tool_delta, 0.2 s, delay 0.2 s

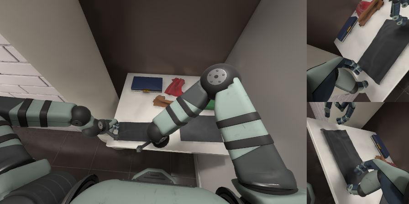R -8 618 206, 2 99 -15, -25 15 96, 35, tips 13 15 104, 20 63 105, 5 64 105, -8 34 55. L -208 606 238, -3 98 -18, -15 -18 -97, 26, tips 13 -20 104, 20 -58 105, 5 -59 105, -8 -33 56. Base. Head 5 54. Camera 671, 0 81 58, 100 0 0

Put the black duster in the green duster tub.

R512514490497498474501t500500500i500500500m500500500r500500500 L485484474506500501501t500501500i500500500m500500500r500500500 B500500500
